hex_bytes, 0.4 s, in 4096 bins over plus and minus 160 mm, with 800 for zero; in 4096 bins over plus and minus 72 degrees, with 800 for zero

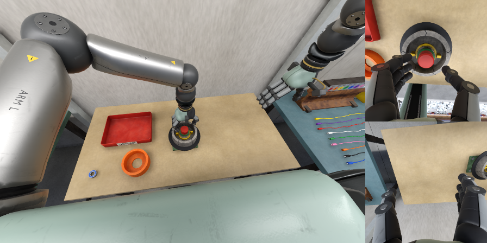R 400 373 357, 0 100 0, -99 0 -13, 126, tips 0 -75 145, 23 74 147, 0 74 147, -23 74 147. L 10 546 340, 0 100 0, 99 0 13, 63, tips 0 43 145, 23 -37 146, 0 -37 146, -23 -37 146. Base. Head -7 56. Camera 739, 0 83 55, 100 0 0

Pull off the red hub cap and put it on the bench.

8008008008008008000008008008008008008008008008008008008008008008008008008009658007E88088007EF8058007EF8058007EF805800800800800800
